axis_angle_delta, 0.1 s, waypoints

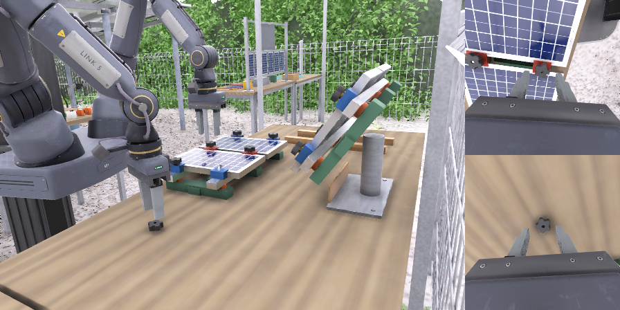R 403 -253 51, 0 1 -100, -78 62 0, 48. L 402 149 128, -1 0 -100, -98 20 1, 46. Base. Camera 753 -857 362, -26 92 -29, 97 25 -5

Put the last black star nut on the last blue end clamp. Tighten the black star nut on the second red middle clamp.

right position: -0.1 -0.1 0.0; rotation: -0.01 0.13 -0.99 0.9
left position: 0.1 0.0 0.1
base: 0.0 0.0 0.0
